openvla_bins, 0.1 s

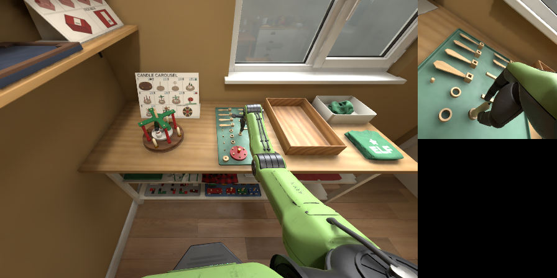R 201 -70 853, 0 68 73, 16 -72 67, 13, tips 15 27 125, 15 67 126, 7 43 74, -10 40 66. Base. Camera 642, 0 -68 -73

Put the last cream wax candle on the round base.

128 128 128 128 128 128 14 128 130 128 128 126 128 128 128 128 128 128 128 128 128 128
